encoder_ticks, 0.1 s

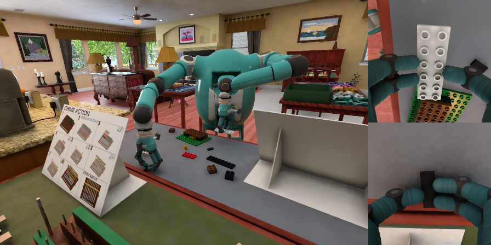R joints 73 41 -60 40 77 -79 -58, 608 -329 5, 1 1 -100, 34 94 1, 10, tips 0 -15 129, 12 12 130, -12 12 131. L joints 95 31 -88 109 -95 75 74, 338 -12 70, -2 0 -100, 91 -41 -2, 25, tips 0 23 129, 12 -19 130, -12 -19 130. Torso joints 480. Base. Camera 1239 -64 436, -93 -16 -33, -16 99 -4
2873,2512,1370,2504,2929,1145,1385,10,0,-15,129,12,12,130,-12,12,131,3123,2403,1045,3290,973,2903,2885,25,0,23,129,12,-19,130,-12,-19,130,480,0,0,2048

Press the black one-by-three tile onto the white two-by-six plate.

2886,2528,1355,2527,2944,1135,1364,0,0,-6,125,12,5,127,-12,4,127,3123,2402,1045,3290,972,2903,2886,10,0,13,124,12,-11,126,-12,-12,127,480,0,0,2048
